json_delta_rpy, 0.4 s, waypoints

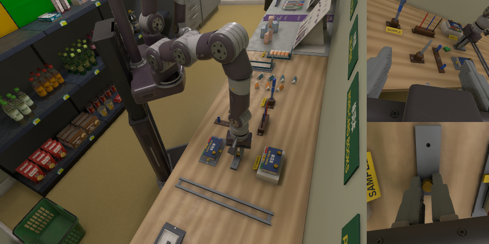R 261 -466 29, -1 1 -100, -87 49 1, 15. L 299 66 258, 41 -87 -29, -81 -49 33, 94. Base. Camera 39 -976 813, 3 71 -71, 96 -22 -17

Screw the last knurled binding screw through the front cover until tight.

{"right": {"position": {"x": -5.7, "y": 9.7, "z": 37.8}, "rotation": {"roll": 0.0, "pitch": 0.0, "yaw": 5.3}, "grip": 0.10}, "left": {"position": {"x": 0.1, "y": -0.2, "z": 0.0}}}
